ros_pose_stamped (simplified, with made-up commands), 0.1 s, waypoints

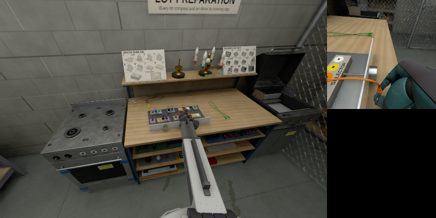R 717 -284 52, 51 -10 -85, -37 -92 -11, 0, tips 15 41 122, 16 63 122, 7 34 78, -8 28 68, -16 31 58. Base. Camera 38 150 825, 77 -18 -61, -23 -97 0
pose: {position: {x: 0.7170, y: -0.2845, z: 0.0523}, orientation: {x: -0.943, y: 0.195, z: -0.270, w: 0.003}}
gripper: {position: 0.0000}
thumb: {thumb_x: 0.0153, thumb_y: 0.0406, thumb_z: 0.1215}
index: {index_x: 0.0158, index_y: 0.0625, index_z: 0.1222}
middle: {middle_x: 0.0065, middle_y: 0.0341, middle_z: 0.0784}
ring: {ring_x: -0.0077, ring_y: 0.0285, ring_z: 0.0677}
little: {little_x: -0.0160, little_y: 0.0307, little_z: 0.0584}
base: {forward: 0.0000, left: 0.0000, turn_left: 0.000}

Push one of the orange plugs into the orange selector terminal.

pose: {position: {x: 0.7170, y: -0.2844, z: 0.0522}, orientation: {x: -0.943, y: 0.196, z: -0.270, w: 0.003}}
thumb: {thumb_x: 0.0162, thumb_y: 0.0520, thumb_z: 0.1172}
index: {index_x: 0.0173, index_y: 0.0521, index_z: 0.1196}
middle: {middle_x: 0.0066, middle_y: 0.0334, middle_z: 0.0759}
ring: {ring_x: -0.0078, ring_y: 0.0280, ring_z: 0.0652}
little: {little_x: -0.0157, little_y: 0.0307, little_z: 0.0578}
base: {forward: 0.0005, left: -0.0004, turn_left: 0.000}
